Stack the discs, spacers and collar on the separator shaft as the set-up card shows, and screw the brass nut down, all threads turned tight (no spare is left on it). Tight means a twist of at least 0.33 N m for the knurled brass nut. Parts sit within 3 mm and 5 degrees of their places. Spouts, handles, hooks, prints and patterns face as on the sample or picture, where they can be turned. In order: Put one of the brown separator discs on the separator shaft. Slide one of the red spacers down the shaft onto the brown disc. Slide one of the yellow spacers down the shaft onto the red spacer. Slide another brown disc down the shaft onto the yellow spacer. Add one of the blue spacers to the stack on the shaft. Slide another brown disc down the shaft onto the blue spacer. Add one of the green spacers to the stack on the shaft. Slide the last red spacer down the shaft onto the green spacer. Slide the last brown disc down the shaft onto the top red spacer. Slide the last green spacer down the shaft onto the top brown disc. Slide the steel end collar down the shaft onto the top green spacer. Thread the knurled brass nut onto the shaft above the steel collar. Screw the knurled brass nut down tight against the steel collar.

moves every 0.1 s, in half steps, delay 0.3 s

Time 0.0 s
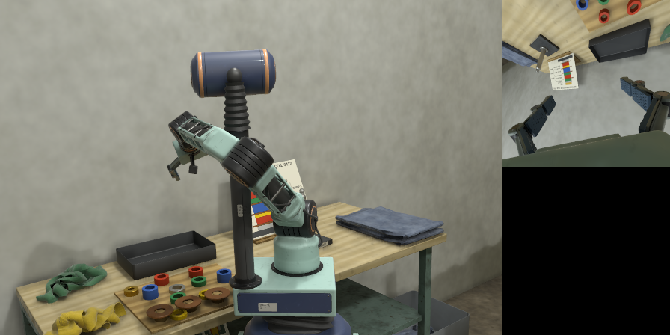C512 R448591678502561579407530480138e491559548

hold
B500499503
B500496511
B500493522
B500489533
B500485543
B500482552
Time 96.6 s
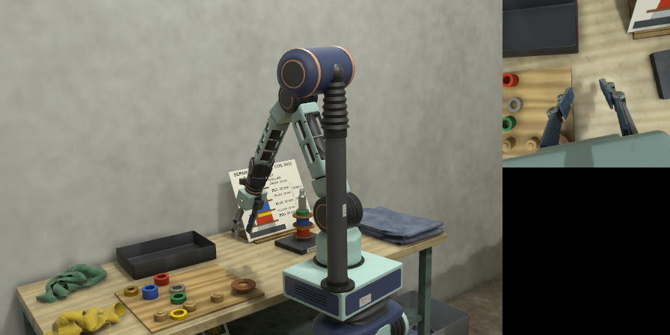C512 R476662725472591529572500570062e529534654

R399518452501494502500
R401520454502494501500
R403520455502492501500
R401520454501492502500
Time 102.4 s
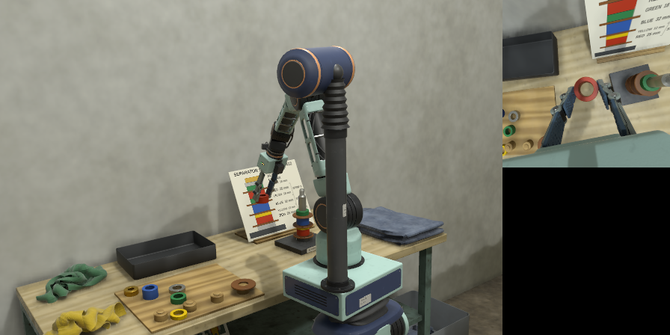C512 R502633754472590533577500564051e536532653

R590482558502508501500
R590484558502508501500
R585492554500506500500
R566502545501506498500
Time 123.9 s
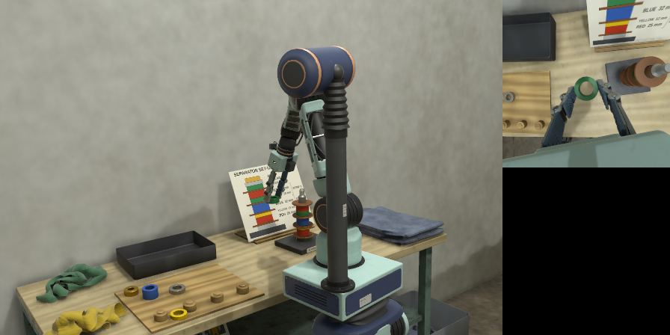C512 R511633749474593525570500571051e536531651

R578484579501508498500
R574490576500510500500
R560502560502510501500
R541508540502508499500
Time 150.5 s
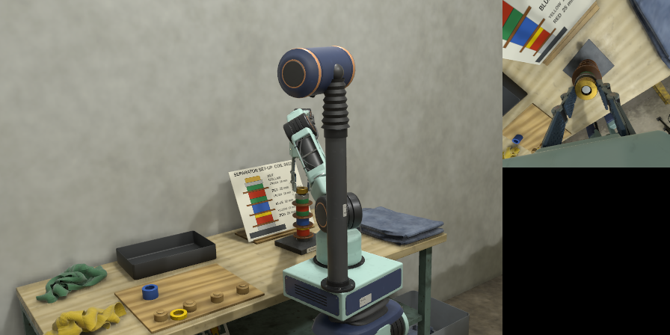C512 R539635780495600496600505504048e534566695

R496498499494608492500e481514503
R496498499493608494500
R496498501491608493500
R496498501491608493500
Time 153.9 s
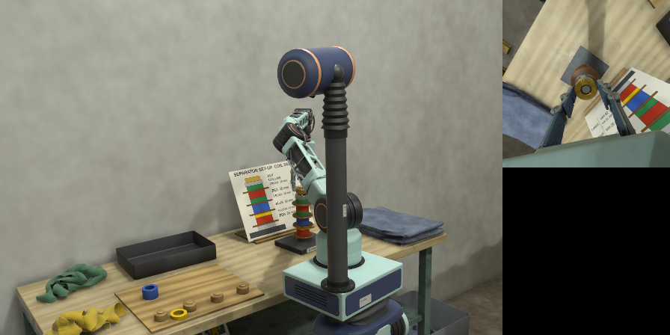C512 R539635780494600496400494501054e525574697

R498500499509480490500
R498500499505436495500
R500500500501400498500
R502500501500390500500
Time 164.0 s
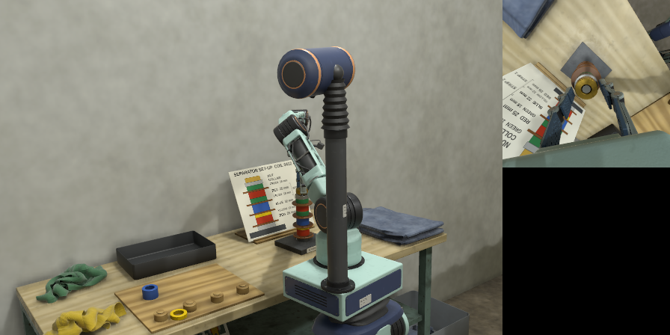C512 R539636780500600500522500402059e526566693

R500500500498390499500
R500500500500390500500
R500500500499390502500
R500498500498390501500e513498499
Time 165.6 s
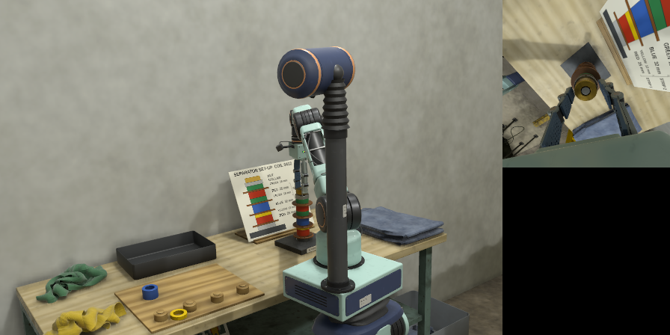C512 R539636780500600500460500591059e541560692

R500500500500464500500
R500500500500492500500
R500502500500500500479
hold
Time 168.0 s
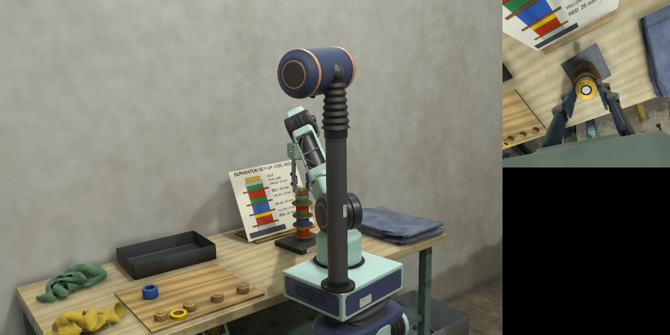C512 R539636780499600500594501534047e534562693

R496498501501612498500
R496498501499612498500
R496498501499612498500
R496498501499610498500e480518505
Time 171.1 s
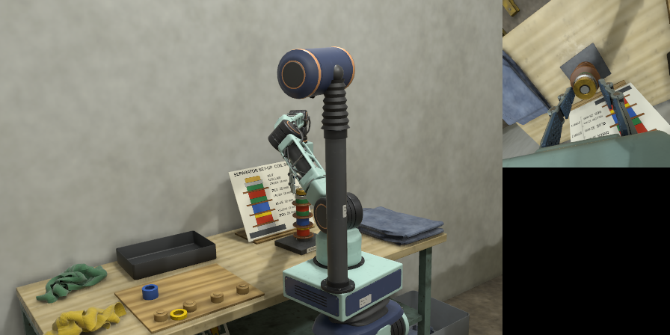C512 R539637780500600500411500455059e522570694

R500500500498390499500
R500500500500390500500
R498500499500390500500
R502500499500390500500e511490499
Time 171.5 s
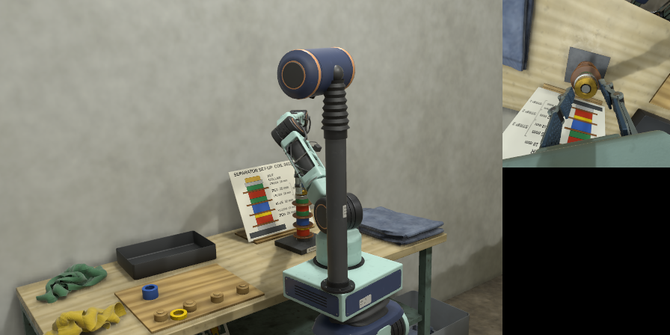C512 R539637780499600500474500403059e525567693

R500500500498390499500
R499500502498388499500
R500500500500390500500
R501500498499390502500
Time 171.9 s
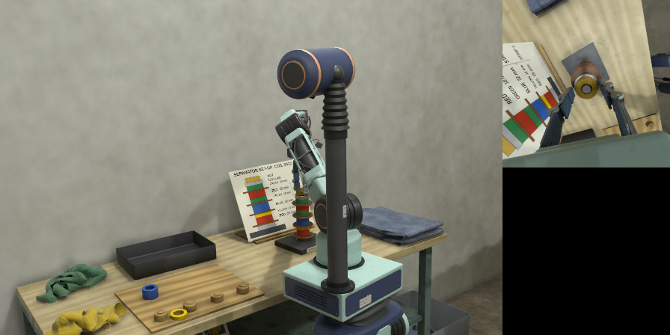C512 R539637780500600500554500416059e528565692

R500500500499390502500
R499500502500390500500
R500500500500392500500e510496501
R498500499500390500500
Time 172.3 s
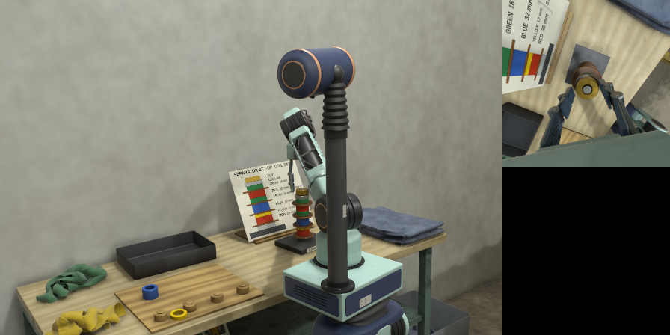C512 R539637780500600500599500484059e531563692

R500500500500390500500
R502500501498390499500
R500500500498390499500
R498502499500390500500
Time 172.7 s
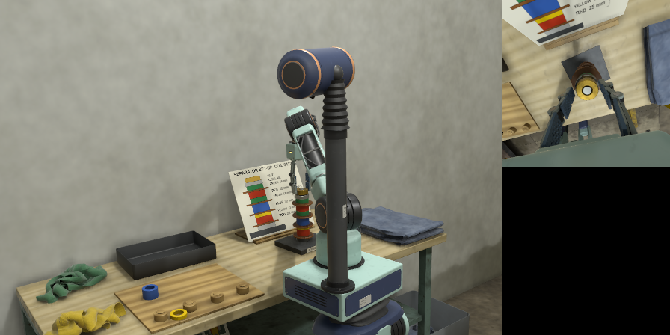C512 R539637780500600500578500562059e535561692

R500500500500390500500
R500500500500390500500
R500500500499390502500
R500500500499390502500e512498501
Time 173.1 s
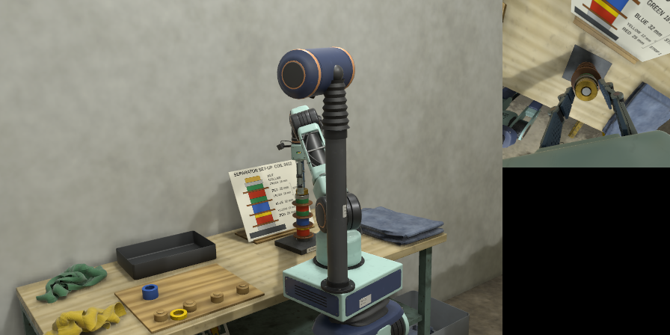C512 R539637780500600500506500600059e539560692

R500498500500390500500
R500500500500406500500
R500500500500450500500
hold
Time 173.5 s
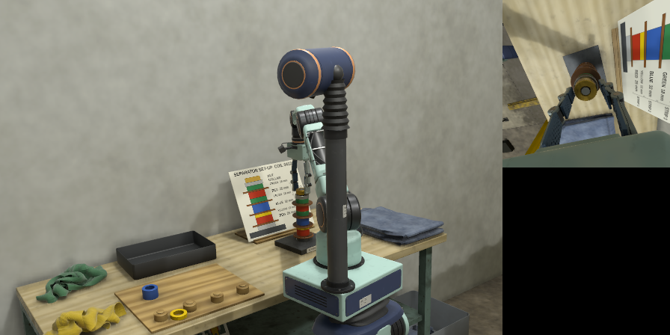C512 R539637780499600500431499572059e543560692

hold
R500500500500500500479
hold
hold
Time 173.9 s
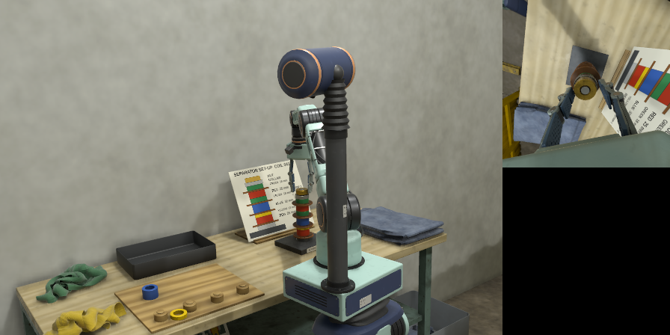C512 R539636780500600500406500535059e544559692

hold
hold
hold
hold
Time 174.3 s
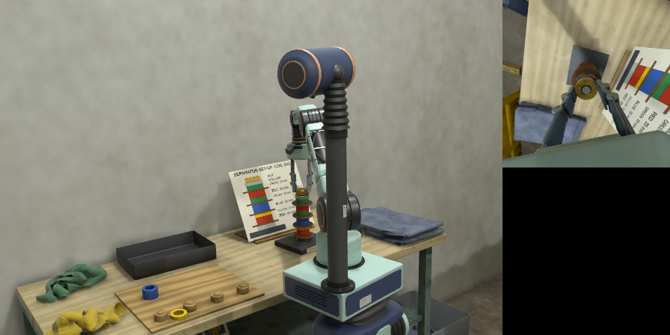C512 R539636780500600500406500535047e544559692

hold
R496500501500528500500
R496500501500558500500
R496500501500568500500
R496500501502568501500
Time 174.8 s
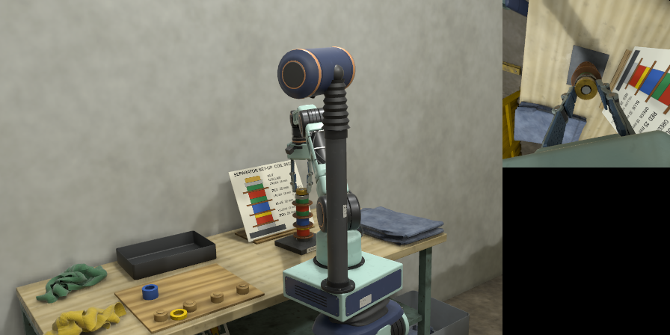C512 R539636780500600500407500538047e544559692

R496500501502568501500
R496500501502568501500
R496500501502568501500
R496500501502568501500
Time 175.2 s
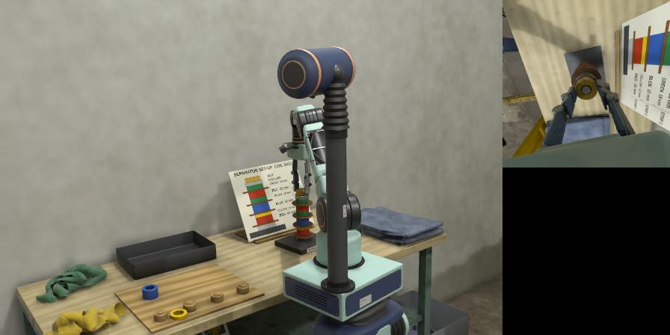C512 R539636780500600500437500578047e542560692

R496500501502568501500
R496500501502568499500
R496500501502568499500
R496500501502568501500
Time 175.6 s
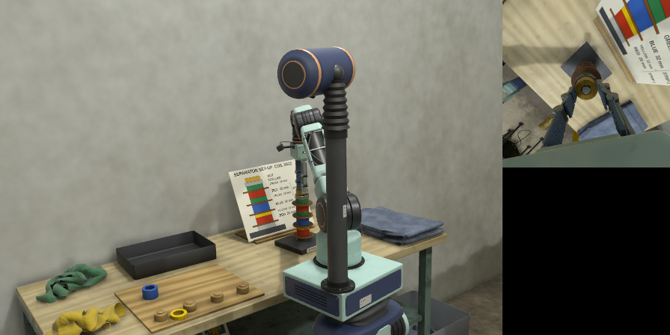C512 R539637780499600500483500598047e541560692

R496500501502568501500
R496500501502568499500
R496500501502568499500e480502497
R496500501502568499500
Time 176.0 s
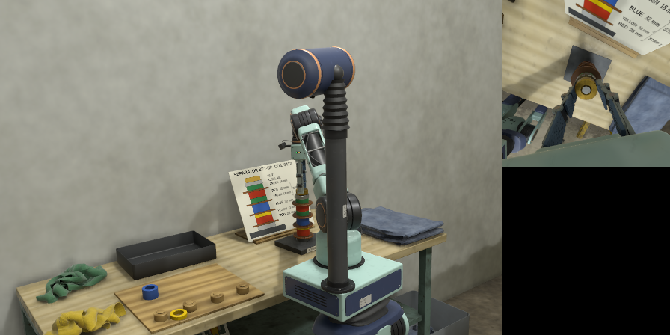C512 R539637780499600499532501595047e538561693

R496500501502568499500
R496500501501568498500
R496500501501568498500
R496500501501568498500
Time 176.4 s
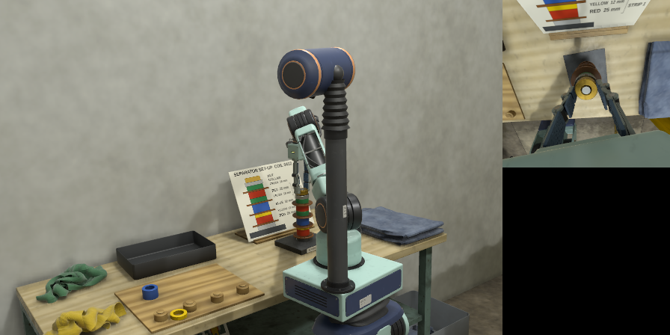C512 R539637780499600499574501567047e536562693

R496500501501568498500
R496500501501568498500
R496500501501568496500
R496500501501568496500
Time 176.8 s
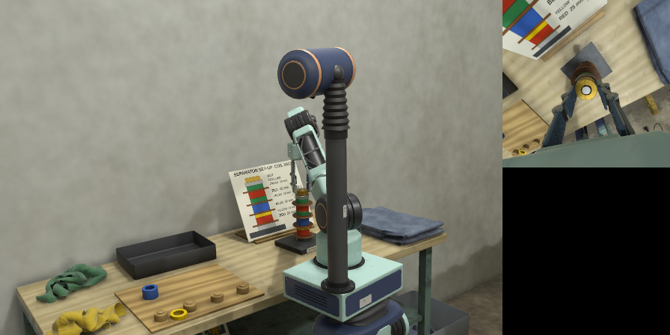C512 R539637780499600500598501522047e534562693

R496500501501568498500
R496500501499568498500e481512503
R496500501499568498500
R496500501499568498500
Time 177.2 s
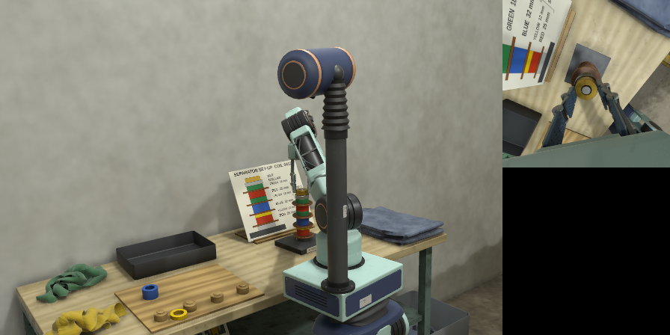C512 R539637780499600500596501472047e532563692

R496500501499568498500
R496500501499568498500
R496500501499568498500
R496500501498566499500
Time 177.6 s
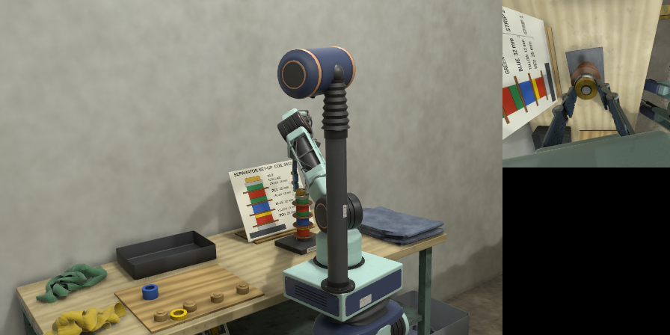C512 R539637780499600501570501428047e529564692

R496500501498568499500
R496500501498568499500
R496500501500568500500
R496500501500568500500
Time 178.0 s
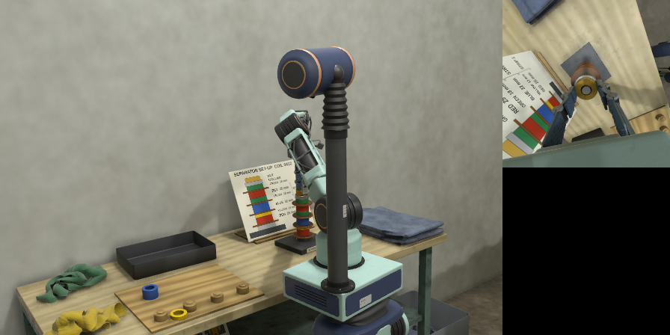C512 R539637780500600501526501404047e527565692

R496500501500568500500e488514505
R496500501500568500500
R496500501500568500500
R496500501500568500500
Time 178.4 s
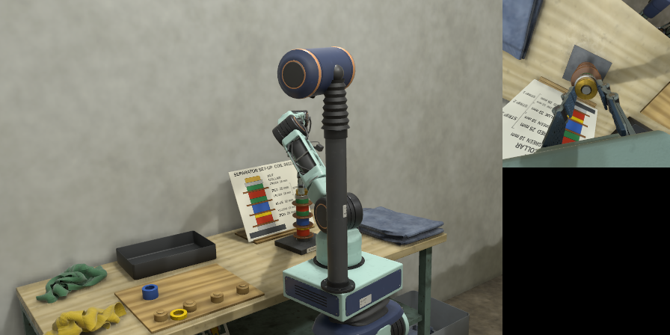C512 R539637780500600500476500403047e525567693

R496500501500568500500
R496500501500566500500
R496500501502566501500
R496500501502568501500
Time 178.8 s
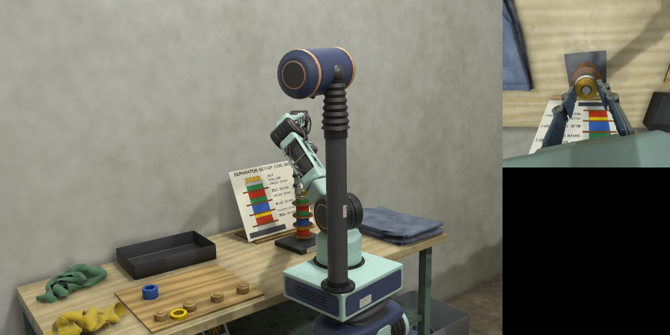C512 R539637780500600500431500427047e523569694

R496500501502568501500
R496500501500564500500e487514503
R496500501500540500500
R496500501500514500500
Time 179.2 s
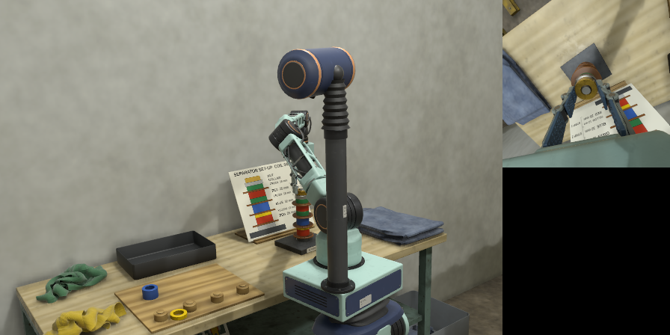C512 R539637780500600500405500469047e522570694

hold
hold
R496500501500500500512
hold
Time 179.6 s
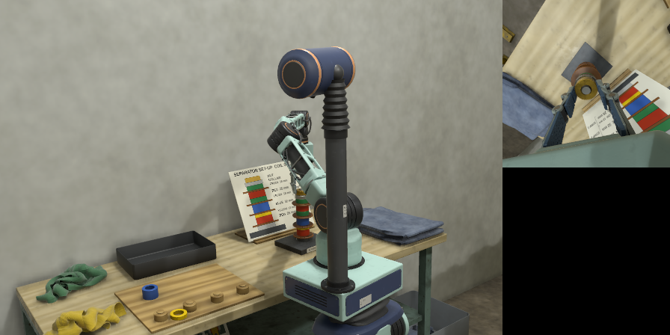C512 R539637780500600500400500493047e520572694

hold
hold
R502500501500476500500
R500500500500432500500
R500500500500402500500
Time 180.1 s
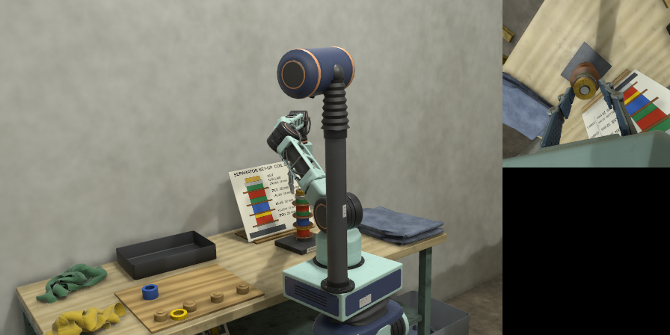C512 R538637780500600500400500493059e520572694

R500500500500392500500
R502500501500390500500
R500500500500388500500
R500500500500388500500e511490499
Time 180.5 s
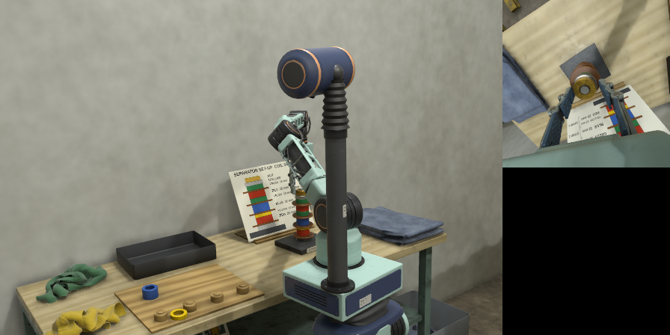C512 R539637780500600500413500451059e522570694

R500500500500390500500
R500500500500390500500
R500498500498390499500
R500500500498388499500
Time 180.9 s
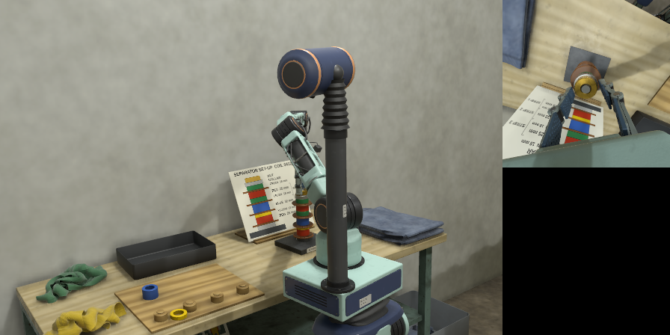C512 R539637780500600500478500402059e524567693

R500500500499390502500e513492499
R501500498499390502500
R500500500500390500500
R502500501500388500500
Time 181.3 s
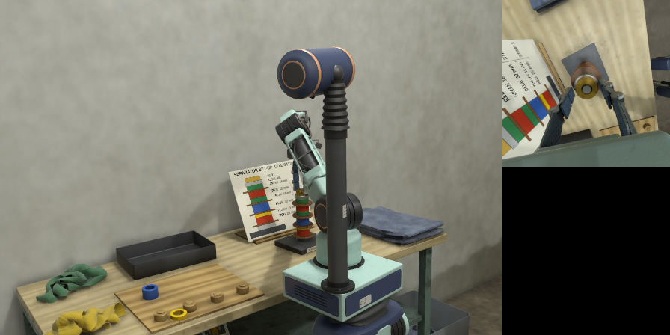C512 R539637780500600500558500418059e528565693

R500500500498390499500
R500500500500390500500
R500500500500390500500
R500500500500390500500
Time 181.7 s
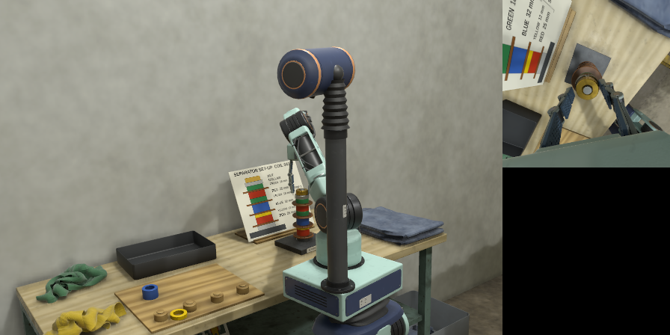C512 R539637780499600500599501488059e531563692

R500500500500390500500e512496501
R500500500500390500500
R500500500500390500500
R500500500498390499500
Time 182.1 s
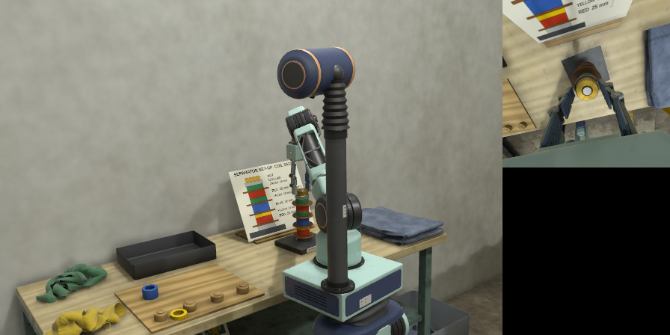C512 R539637780500600500575500566059e535561692

R500500500498390499500
R500502500500390500500
R500500500500390500500
R500500500499388502500
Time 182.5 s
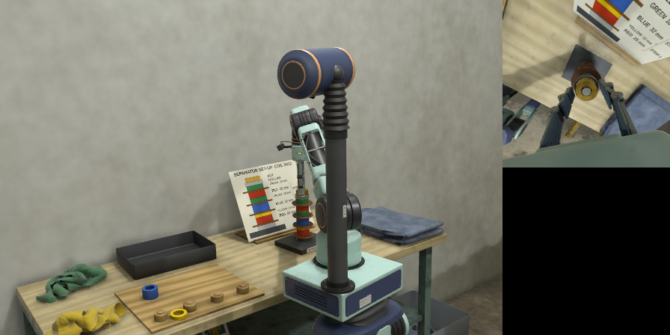C512 R539637780500600500502500600059e539560692

R499500502499388502500e512498501
R500500500500416500500
R498500499500460500500
hold
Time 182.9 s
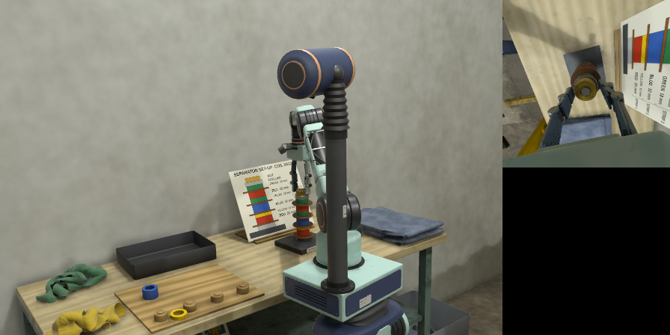C512 R539637780500600500427500568059e543560692

R502500501500500500500
R500500500500500500479
hold
hold
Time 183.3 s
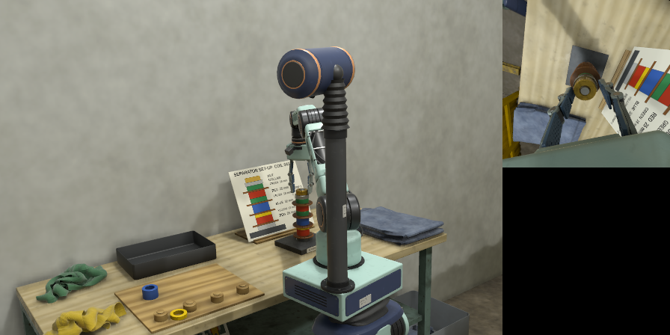C512 R539637780500600500406500535059e544559692

R498500499
hold
hold
hold
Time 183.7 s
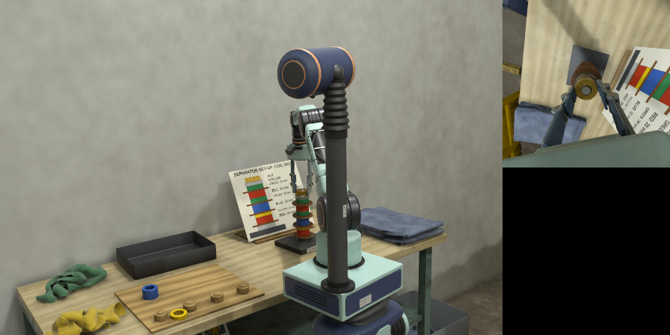C512 R539637780500600500407500535047e544559692

hold
R496500501500528500500
R496500501500558500500
R496500501500568500500
R496500501500566500500
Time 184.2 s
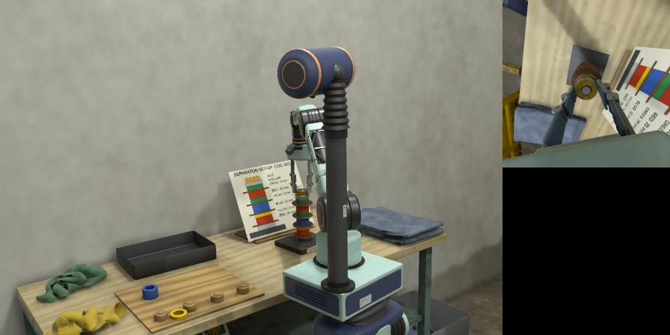C512 R539637780500600500407500535047e544559692

R496500501500552500500
R496500501500534500500
R496500501500526500500
R496500501500526500500
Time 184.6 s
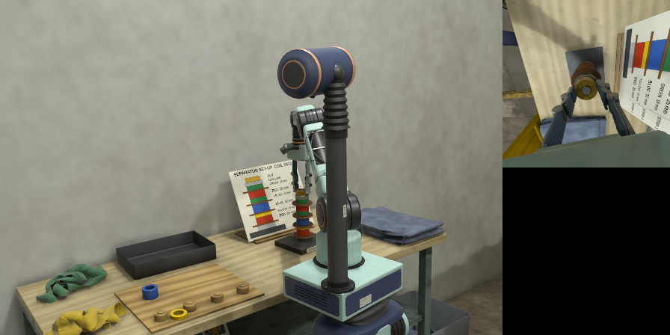C512 R539637780500600500431500572047e542560692

R500500500500496500500
hold
hold
hold
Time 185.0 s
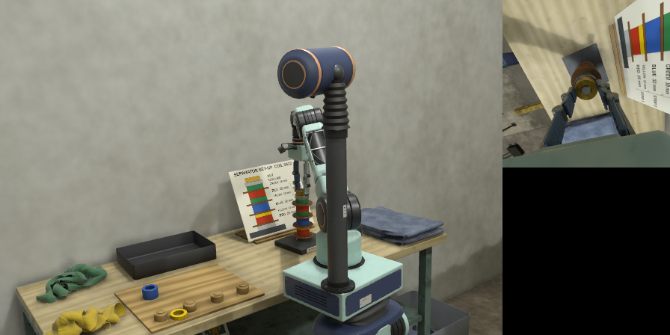C512 R539637780500600500448500585047e541560692

R500500500500498500500
R500500500500500500500
R500500500500510500500
R500500500500520500500
R500500500500516500500
hold
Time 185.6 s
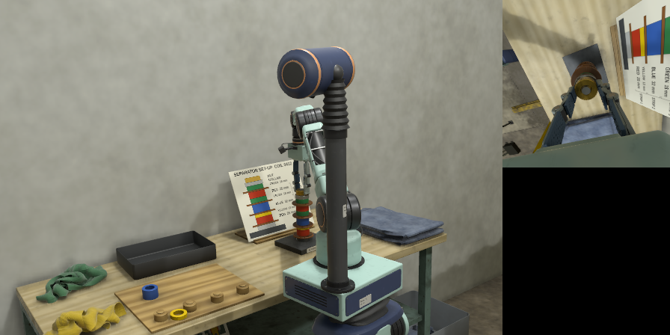C512 R539637780500600500443500582047e542560692

hold
R500500500500520500500
R500500500500534500500
R500500500500526500500
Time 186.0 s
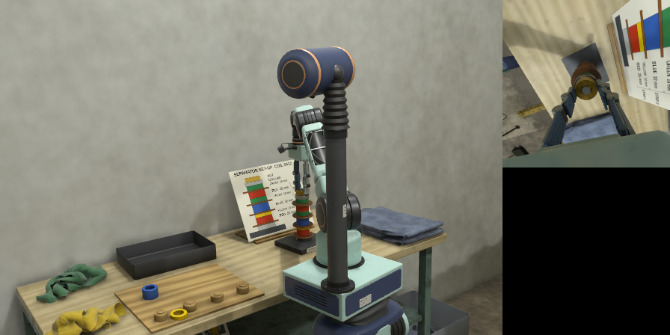C512 R539637780500600500450500586047e542560692

hold
hold
R500500500500514500500
R500500500500524500500
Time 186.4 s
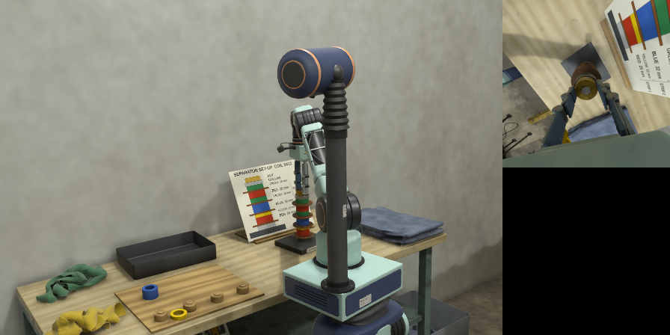C512 R539637780499600500463500593047e541560692

R498500499500520500500
hold
hold
R498500499500502500525
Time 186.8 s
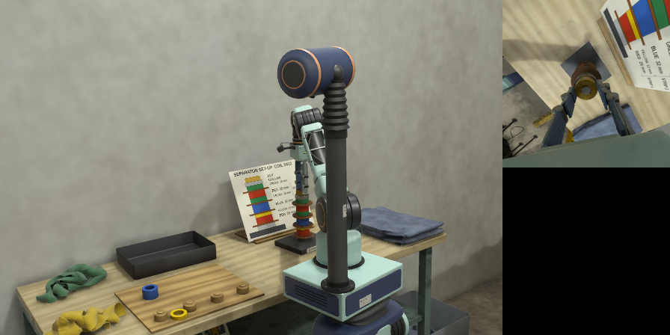C512 R539637780499600500471500596047e541560692

hold
hold
hold
hold
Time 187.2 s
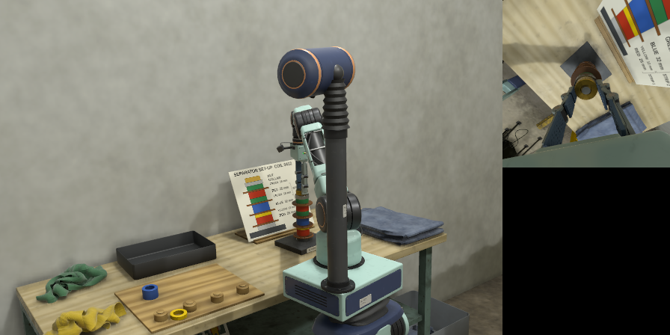C512 R539637780499600500474500597048e541560692

hold
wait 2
R500496500
R500482500
R500464500
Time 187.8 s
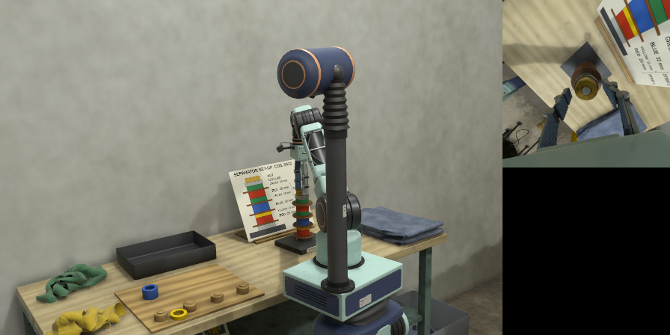C512 R539637780499600500474500597072e540560692

R502450494502500501500
R501442488508500500500
R502444471516500500500
R503450457524500502500
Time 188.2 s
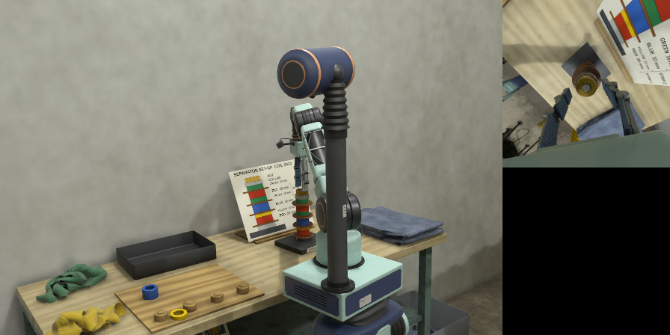C512 R539632780499600500474500597072e541559692

R506456450528500504500
R505462452529500502500
R504472464520500501500
R501482473512500501500
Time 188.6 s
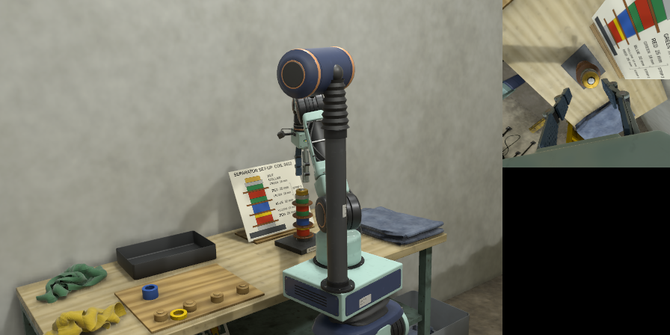C512 R540620773498599515475485596072e541546678

R501492488506500500500
hold
hold
hold
